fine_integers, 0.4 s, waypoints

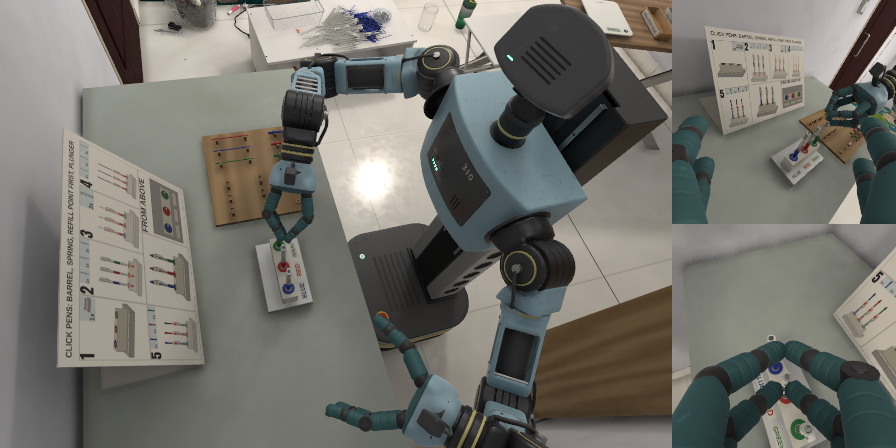R 480 52 206, 29 73 -62, 93 -37 0, 0, tips 18 -6 131, 19 7 130, -19 8 131, -19 -9 131. L 434 321 306, 61 -73 -30, -66 -68 32, 112, tips 19 66 131, 19 -66 131, -19 -66 131, -19 66 131. Base. Camera 556 362 875, -23 -41 -88, -96 27 12
48037,5231,20614,-20368,-13748,-9801,0,1834,-585,13056,1857,717,13026,-1857,816,13091,-1857,-860,13073,43353,32122,30643,20256,-5545,12660,11170,1857,6609,13104,1857,-6615,13101,-1857,-6614,13101,-1857,6612,13102,0,0,0

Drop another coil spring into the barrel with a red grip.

48148,5146,20490,-20321,-13734,-9862,0,1833,-328,12997,1857,352,12930,-1857,345,12924,-1857,-356,12907,43354,32136,30643,20250,-5557,12671,11170,1857,6612,13103,1857,-6616,13100,-1857,-6616,13100,-1857,6616,13100,-1,0,3
